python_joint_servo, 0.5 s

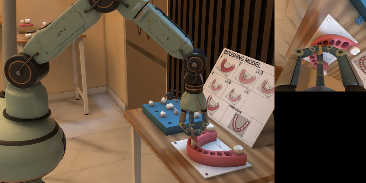R joints 29 38 88 4 48 -39, 475 -279 92, 0 -1 -100, 99 12 0, 12, tips 0 -13 146, 11 7 146, -13 7 146. Torso joints 281. Base. Camera -80 -1207 658, 33 87 -36, 93 -36 -2
arm.servo_j([0.513, 0.661, 1.532, 0.075, 0.830, -0.684])
arm.gripper.move(0.012)
arm.move_thumb(0.000, -0.013, 0.146)
arm.move_index(0.011, 0.007, 0.146)
arm.move_middle(-0.013, 0.007, 0.146)
torso.move(0.281)
base.move(0.000, 0.000, 0.000)

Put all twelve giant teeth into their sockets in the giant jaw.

arm.servo_j([0.510, 0.679, 1.533, 0.062, 0.811, -0.671])
arm.gripper.move(0.000)
arm.move_thumb(0.000, -0.003, 0.141)
arm.move_index(-0.001, 0.000, 0.140)
arm.move_middle(-0.001, -0.002, 0.139)
